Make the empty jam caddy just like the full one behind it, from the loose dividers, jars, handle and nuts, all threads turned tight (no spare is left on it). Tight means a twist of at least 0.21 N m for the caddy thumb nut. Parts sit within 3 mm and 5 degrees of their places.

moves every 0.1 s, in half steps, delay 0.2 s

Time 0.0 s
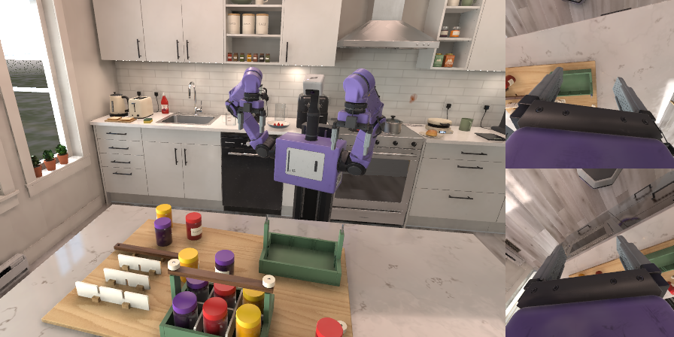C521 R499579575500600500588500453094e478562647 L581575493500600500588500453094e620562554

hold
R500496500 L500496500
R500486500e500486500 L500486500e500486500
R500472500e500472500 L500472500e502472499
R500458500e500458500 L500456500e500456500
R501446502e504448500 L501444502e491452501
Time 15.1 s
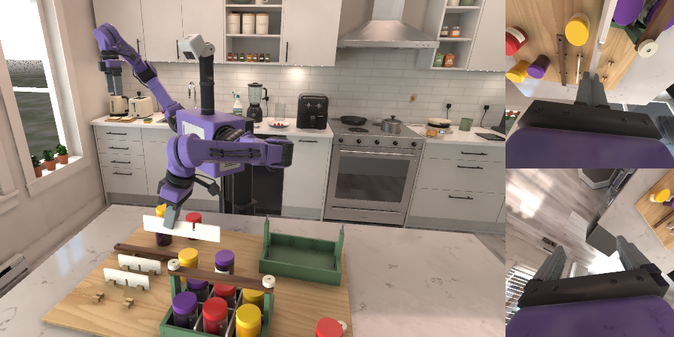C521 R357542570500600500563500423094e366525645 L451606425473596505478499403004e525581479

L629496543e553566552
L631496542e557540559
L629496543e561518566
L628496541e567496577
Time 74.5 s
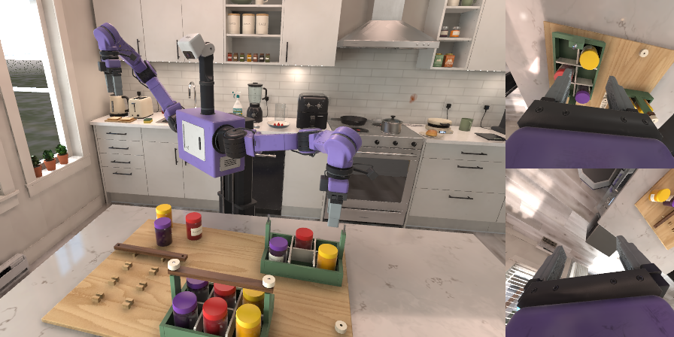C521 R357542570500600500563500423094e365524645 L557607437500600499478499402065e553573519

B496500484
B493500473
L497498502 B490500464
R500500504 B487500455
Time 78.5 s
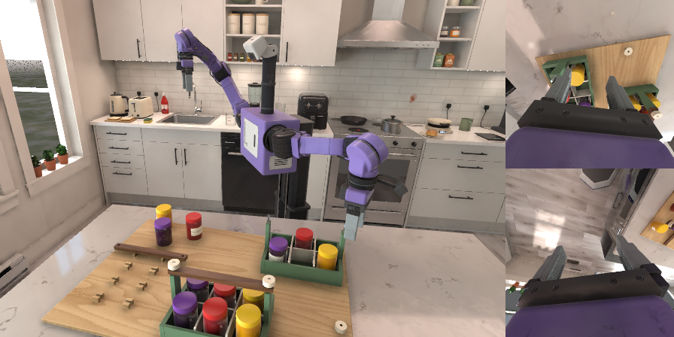C521 R420541607500600500538500407094e449524676 L573607421500600499450499413065e592573501

B533501575
B529501566
R508498502 L504500500 B523500553
R506498503 B516500539
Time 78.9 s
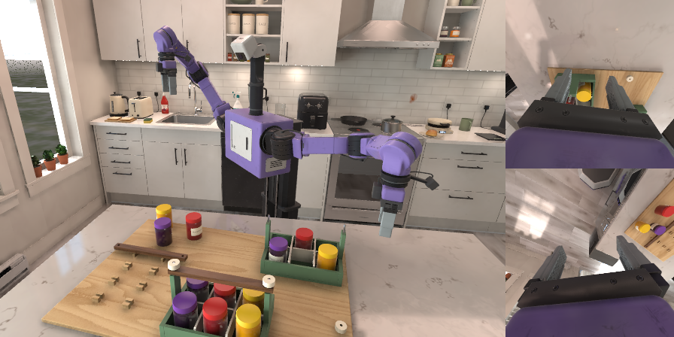C521 R407542580500600500555500416094e424524653 L594607427500600500468500405065e599573509

L500498500 B508499521
hold
R501498509 L498498504
hold
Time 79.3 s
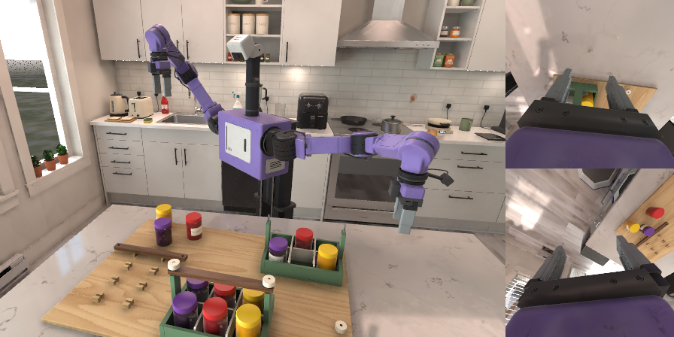C521 R406542569500600500561500421094e417524644 L603608431500600500475500403065e602573513

hold
hold
hold
hold
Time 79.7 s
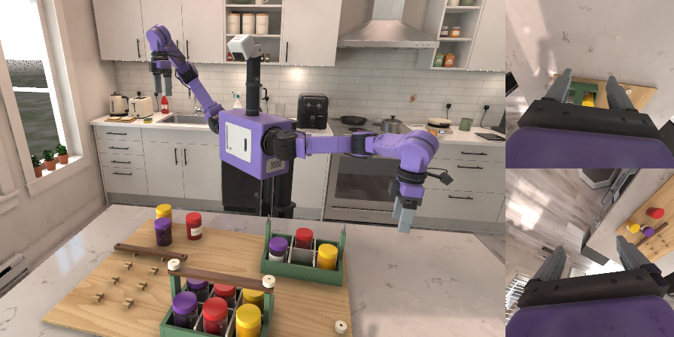C521 R406542571500600500561500421094e417524645 L603607431500600499475499403065e601573513

R501500502
hold
hold
L499500498
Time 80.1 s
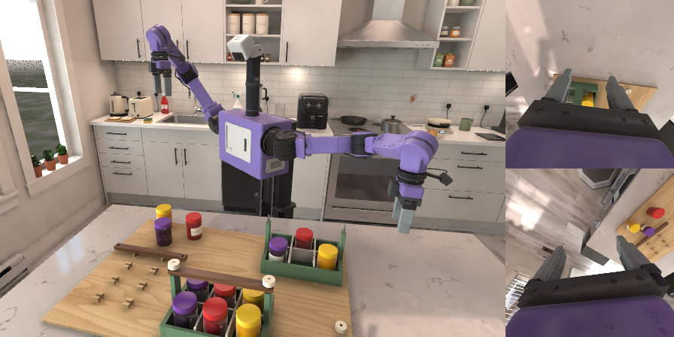C521 R406542571500600500561500421094e417524645 L602607431500600499475499403065e601573513

L497500499500500500505 B500500500
L478500506500506500500
L449500516500512500500
L415502524500522500500
L387502528500528500500
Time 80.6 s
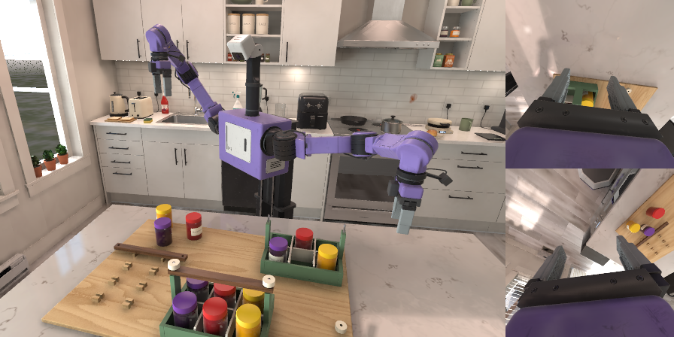C521 R406542571500600500561500421094e417524645 L600608431500600499473499404070e602574514

L373502532500532500500
L367502533501532502500
L367504533501532502500
L367504533501534502500
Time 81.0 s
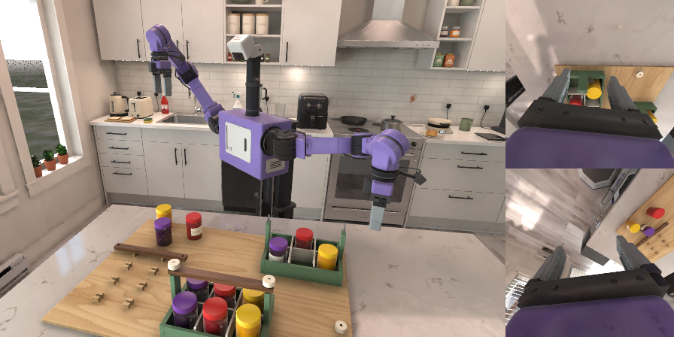C521 R406542571500600500561500421094e417524645 L581608436500600499457499410070e602576515

L365504534501534502500
L365504534501534502500
L365504534501532502500
L365504534503534501500e471500438
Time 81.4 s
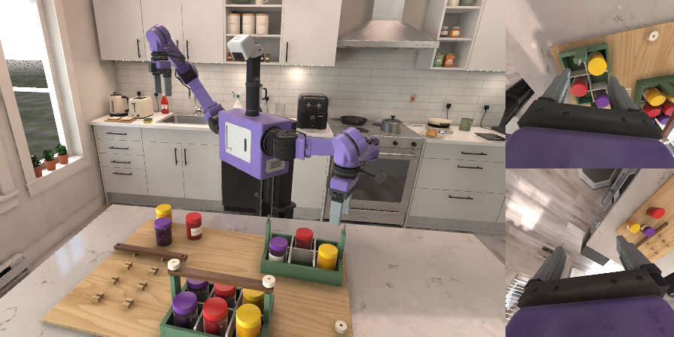C521 R406542571500600500561500421094e417524645 L557609442500600499440499420070e600578509

L367502533503532501500
L367504533501534502500
L367502533501532502500
L365504534501534502500
